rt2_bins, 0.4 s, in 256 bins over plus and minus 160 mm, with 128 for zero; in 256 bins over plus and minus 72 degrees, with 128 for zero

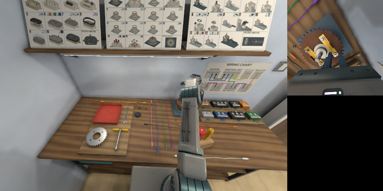R 723 -228 99, 0 0 -100, 86 -51 0, 20. Base. Head 2 41. Camera 8 153 760, 75 3 -66, 4 -100 0

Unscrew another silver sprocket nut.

0 128 128 128 128 128 150 255 128 128 128 128 128
